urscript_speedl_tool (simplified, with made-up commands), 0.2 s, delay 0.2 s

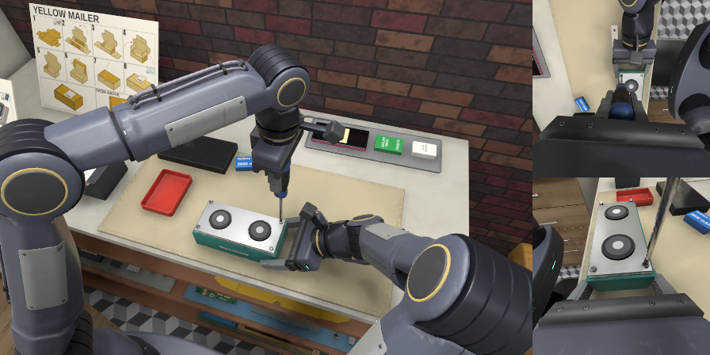R -12 716 373, -77 58 27, 33 0 95, 90. L 4 522 404, 0 100 0, -41 0 -91, 29. Base. Camera 1542, -3 79 61, 100 4 0

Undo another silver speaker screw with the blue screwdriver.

right: speedl(in_tool([0.000, 0.000, 0.000, 0.00, 0.00, 0.00]), a=5)
right: rq_move(70)
left: speedl(in_tool([-0.002, 0.002, 0.000, 0.00, -0.01, -1.43]), a=5)
left: rq_move(254)
set_base([0.000, 0.000, 0.00])
